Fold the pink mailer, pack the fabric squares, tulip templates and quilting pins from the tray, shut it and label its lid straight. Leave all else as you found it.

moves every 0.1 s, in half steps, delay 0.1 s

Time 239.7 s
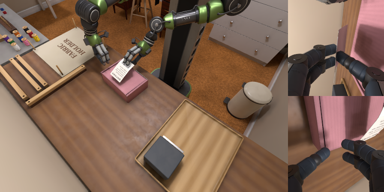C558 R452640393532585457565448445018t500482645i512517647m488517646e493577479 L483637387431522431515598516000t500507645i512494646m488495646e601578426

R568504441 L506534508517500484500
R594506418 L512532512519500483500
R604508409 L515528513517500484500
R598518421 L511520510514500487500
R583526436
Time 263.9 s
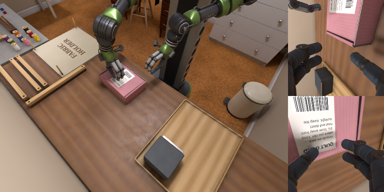C558 R472642370528589463567455441032t500467648i512517647m488517646e493573463 L515638377437553443537585537047t500533645i512468646m488469646e618573439

R495504502542502529500t500510498 L583474388524500480500
R495506502544502529500 L577476388526500480500
R495508502544502529500 L555482418519500485500
R495512502540504526500 L532488455
R497526503529502520500 L515496484
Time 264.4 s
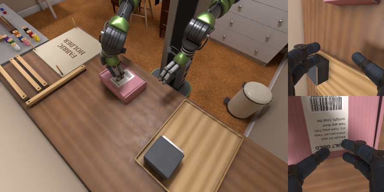C558 R470644371509599491572487432018t500481646i512517647m488517646e494566448 L530634357444568453547573550050t500534645i512467646m488467646e604576446

R501542506 L505498498
R501550508
R501546508
R500530504
R502516504
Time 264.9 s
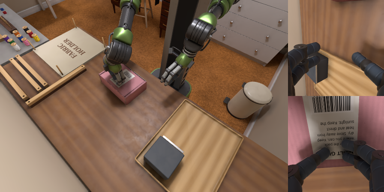C558 R470651372502600501572499431018t500482645i512517647m488517646e494557436 L531634356445569453547572551050t500534645i512467646m488467646e602576445

R501498502
R502478505m500500501
R522470525t500501500i500498499m500499500
R540468545t500504499i500496499m500497499
R545490552t500500501i500501500m500500501
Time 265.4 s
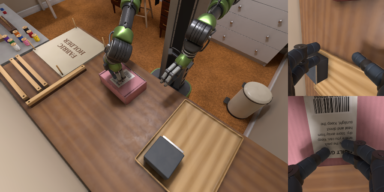C558 R471649372502600501572499431017t500482645i512516646m488517646e495559438 L531634355445569453547572551050t500534645i512467646m488467646e602576444

R534512542t500499501m500501501
R519530522
R508536507t500499500
R503528501
R500512500
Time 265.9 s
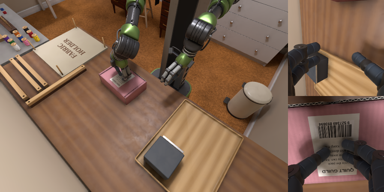C558 R476651379502600500572499431017t500482646i512517646m488516647e498565446 L531634356445569453547572551050t500534645i512467646m488467646e602576444

R498494501m500501500
R502474505
R520466524m500502500
R540468544m500501500
R544492548
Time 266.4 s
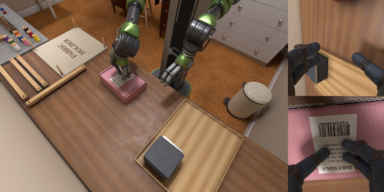C558 R477648379502600500572499431018t500481646i512517646m488517646e498566448 L531634355445569453547572551050t500534645i512467646m488467646e602576444

R533514538
R518530520
R506536508
R501528502
R498512501
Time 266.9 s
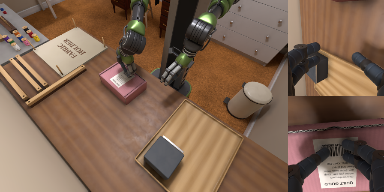C558 R483651385502600500572499431018t500482646i512517646m488518646e501570455 L531634356445569453547572551050t500534645i512467646m488467646e602576444

R501490502
R498470501
R498452501
R498444501
R501444502
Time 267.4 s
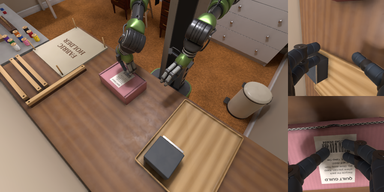C558 R482647385502600500572499431019t500481646i512517646m488518646e501570456 L531634356445569453547572551050t500534645i512467646m488467646e602576444

R498448505497500499500t500496500i500504500m500504500
R486452522491500495500t500490500i500510500m500510500
R469458543482498489500
R453462565470498483500
R442462581462496480500i500503500
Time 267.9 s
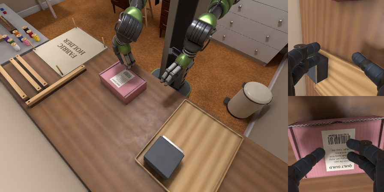C558 R480638388506600495572492431036t500473646i512526647m488526646e500573462 L531634356445569453547572551050t500534645i512467646m488467646e602576444

R436462591459496477500
R434462591457496478500
R434464591457496478500
R434466591457496478500
R434466591457498478500
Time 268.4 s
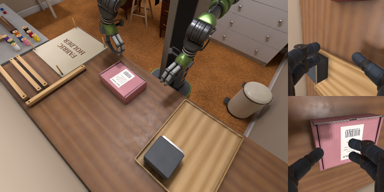C558 R467630404522592468570462440038t500472646i512528647m488527646e501579488 L531634356445569453547572551050t500534645i512467646m488467646e602576444

R436468586460498479500
R455476564469498485500
R475486538
hold
hold
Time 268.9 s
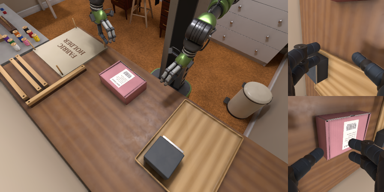C558 R458625417532580449565442451039t500472646i512528647m488527646e508579501 L531634356445569453547572551050t500534645i512467646m488467646e602576444

hold
hold
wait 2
L503498503
R501500502 L503498503
L503498503
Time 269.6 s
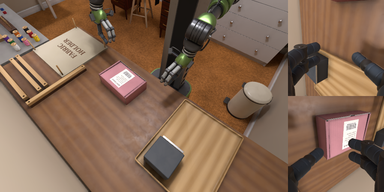C558 R458625417532580449566442451039t500472646i512528647m488527646e509579501 L531634356445569453547572551050t500534645i512467646m488467646e602576444

hold
hold
hold
hold
hold
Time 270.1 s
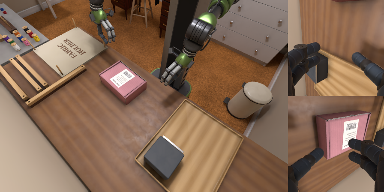C558 R458625417532580449566442451039t500472646i512528647m488527646e508579501 L531634356445569453547572551050t500534645i512467646m488467646e602576445

hold
hold
hold
hold
hold
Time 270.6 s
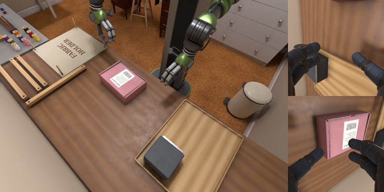C558 R458625417532580449566442451039t500472646i512528647m488527646e508579501 L531634356445569453547572551050t500534645i512467646m488467646e602576445

done
